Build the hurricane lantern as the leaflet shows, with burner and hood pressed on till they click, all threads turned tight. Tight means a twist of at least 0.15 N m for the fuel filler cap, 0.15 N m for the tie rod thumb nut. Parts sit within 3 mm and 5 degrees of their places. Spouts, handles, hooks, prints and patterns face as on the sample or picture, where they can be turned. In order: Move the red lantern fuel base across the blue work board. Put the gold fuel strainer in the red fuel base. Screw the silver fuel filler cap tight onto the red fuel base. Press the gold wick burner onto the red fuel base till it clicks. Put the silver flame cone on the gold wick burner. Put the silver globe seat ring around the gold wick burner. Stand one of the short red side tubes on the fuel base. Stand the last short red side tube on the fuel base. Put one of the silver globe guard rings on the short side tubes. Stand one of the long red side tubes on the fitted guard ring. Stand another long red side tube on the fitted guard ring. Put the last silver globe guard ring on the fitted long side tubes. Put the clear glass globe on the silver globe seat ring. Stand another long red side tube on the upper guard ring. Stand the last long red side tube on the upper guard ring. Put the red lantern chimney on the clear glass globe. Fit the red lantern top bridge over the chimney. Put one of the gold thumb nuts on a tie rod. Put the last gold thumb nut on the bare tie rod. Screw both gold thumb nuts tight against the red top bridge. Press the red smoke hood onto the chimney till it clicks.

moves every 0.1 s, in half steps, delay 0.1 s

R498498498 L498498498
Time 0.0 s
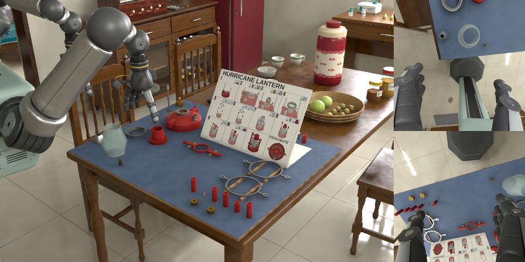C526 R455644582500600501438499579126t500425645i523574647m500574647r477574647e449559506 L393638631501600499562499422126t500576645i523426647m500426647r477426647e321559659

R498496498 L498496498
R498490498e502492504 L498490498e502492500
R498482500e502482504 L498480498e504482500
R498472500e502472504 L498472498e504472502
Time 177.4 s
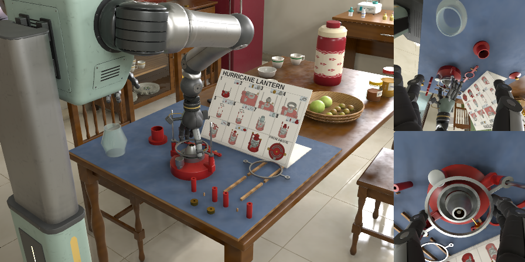C526 R495690604499600499467500594115t500432646i523562647m500565646r477587641e528574554 L435649642536592488534499594126t500576645i523399630m500426646r477398630e340553643

Rt500504501i500497501m500497501 L512496482t500494500m500506500
Rt500499500i500501500m500501500 L525492466t500491500m500509500
L539490449500502498500t500490500m500510500
Ri500501500m500501500 L549490439500504498500t500490500m500510500
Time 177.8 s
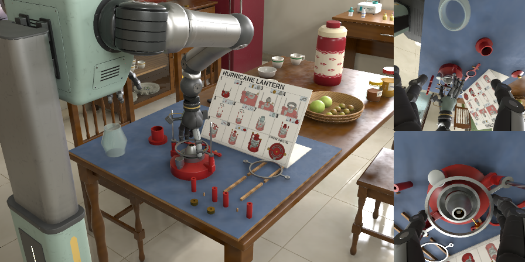C526 R495690604499600499467500594118t500430645i523564646m500566646r477587641e528574554 L440648635536592487535499594114t500567645i523397629m500435647r477398630e345552645

Rt500500501m500501500 L555488431t500491500m500510500e567488527
R500496496t500498500i500503500m500503500e496492504 L559488427498502498500t500493500m500511500e576488526
R502484492502496500500t500493500i500509500m500506500r500505497 L559490425498504498500t500494500m500511500e578492526
R502470486502490498500i500509500m500506500r500508494 L560492423t500494500m500511500e592496522
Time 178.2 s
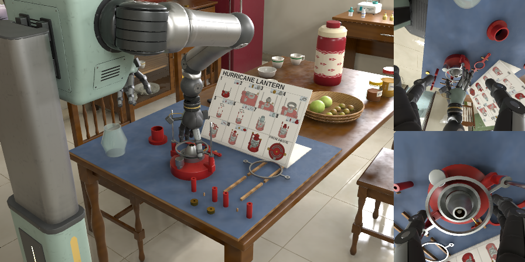C526 R495689604499600500466500594122t500429645i523567646m500569646r477587641e528573554 L451646622537592486536500593094t500559645i523397629m500447647r477398630e356550650

R509462462502476494500t500497499r500508494 L560496423500502498500t500493500m500511500e594498518
R515454438504460492500r500508494 L562496421500504496500t500492500m500512500e600500512
R522444420508444490500r500508493 L564496423t500491500m500512500
R524440406508436488500r500506495 L562504423498502498500t500491500m500512500
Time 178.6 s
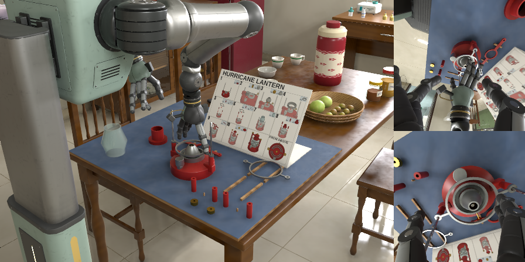C526 R498680595504600503445499584126t500425645i523575646m500574646r477597634e534565550 L464645605538591485539499592073t500551645i523397629m500460647r477398630e377549653

R526436402510434488500t500499500r500503497 L559514425498502498500t500491499m500512500
R528434403512430490500r500504496e566454401 L557526429498504498500t500491500m500505500e598526486
R542438411512428494500e571464369 L549544435500504498500t500492500m500505500e590536482
R558444423514428494500r500503498 L545558443500502498500t500491500m500504500e578548480
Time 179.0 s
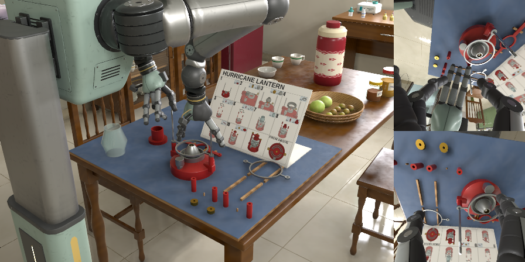C526 R506664572507598518408499538126t500424645i523575646m500574646r477599632e551550526 L479652588538591483541500591051t500541645i523397629m500471647r477398630e405556651

R567452439514432496500 L539562453t500489500
R575456451514434498500r500504497 L531566459500502498500t500488500
R579460460514436500500r500502498 L529570459t500497499i500501501m500506499
R581458462514434502500e492524320 L529574461500502498500t500499500i500499500m500501500
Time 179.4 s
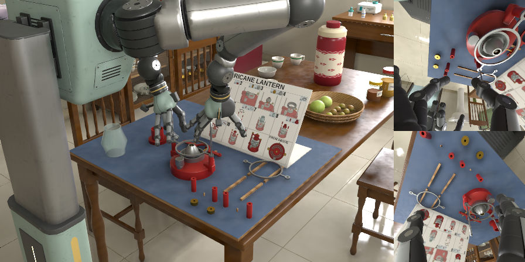C526 R520656562499596528400500495126t500424645i523575646m500574646r477603629e558546496 L486665580539591483542500591038t500531645i523397629m500475647r477398630e415565647

R575462465512440502500r500501499e481540354 L529574461t500497500m500499500
R561472469510452502500e480532406 L529570463498502498500t500496500e535554467
R540486481508468502500e487518452 L525562468e529544469
R520504490504482500500 L518552476e523540470
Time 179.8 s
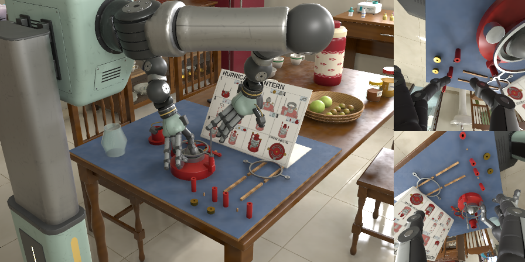C526 R536648554483593534411500455126t500424645i523575646m500574646r477601630e554552462 L494682570539590481543500590035t500528645i523398630m500475647r477398630e426581638

R508508496 L510546482500500498500e516534476
R500502500500498500500 L506534492
R498500500 L500518496
L498506496
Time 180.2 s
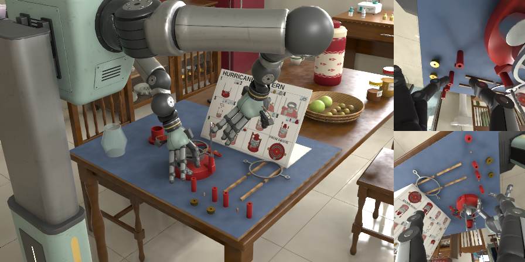C526 R537650554482592534413500451126t500424645i523575646m500574646r477601630e554553462 L496690568540590481544500590034t500527645i523398630m500475647r477398630e428586634

hold
hold
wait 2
R496498500 L496498502
R494498502 L494498502
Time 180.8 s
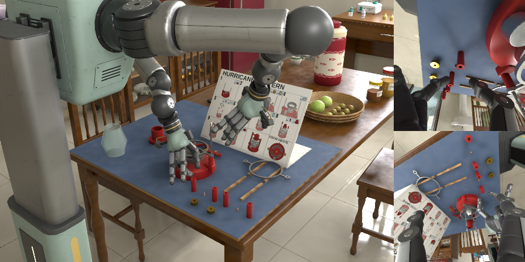C526 R537650554482592534413501451126t500424645i523575646m500574646r477601630e554553462 L496690567540590481543500590034t500527645i523398630m500475647r477398630e429587634

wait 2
R496498500
hold
L498500500
L498512500
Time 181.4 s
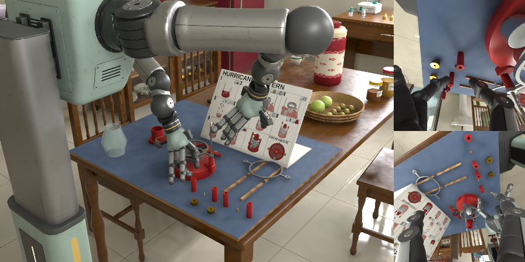C526 R537650554482592534413501451126t500424645i523575646m500574646r477601630e554553462 L496690568540590481543500590034t500527645i523398630m500475647r477398630e428586634

L496528500
L494536500
L496538500
L498532500
